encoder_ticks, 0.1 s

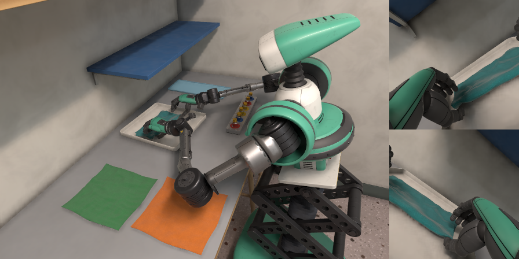R joints 64 48 -64 108 5 -51 71, 657 -129 37, 51 11 -85, 85 7 52, 36, tips 15 21 124, 21 72 125, 4 72 125, -12 73 122, -28 75 110. L joints 67 41 -69 106 0 -56 75, 655 76 39, 52 -12 -84, -84 7 -53, 36, tips 15 -21 124, 21 -72 126, 4 -72 125, -13 -73 122, -28 -75 109. Torso joints 152. Base. Camera -28 901 760, 41 -72 -56, -88 -47 -5
2781,2594,1314,3278,2101,1472,2858,36,15,21,124,21,72,125,4,72,125,-12,73,122,-28,75,110,2814,2512,1267,3258,2054,1415,2896,36,15,-21,124,21,-72,126,4,-72,125,-13,-73,122,-28,-75,109,152,0,0,2048

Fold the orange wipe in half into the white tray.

2779,2600,1316,3287,2102,1468,2858,36,15,22,124,21,72,125,4,72,125,-12,73,122,-28,75,110,2815,2515,1268,3266,2056,1410,2895,35,15,-22,124,21,-72,125,4,-72,125,-13,-73,122,-28,-74,109,152,0,0,2048
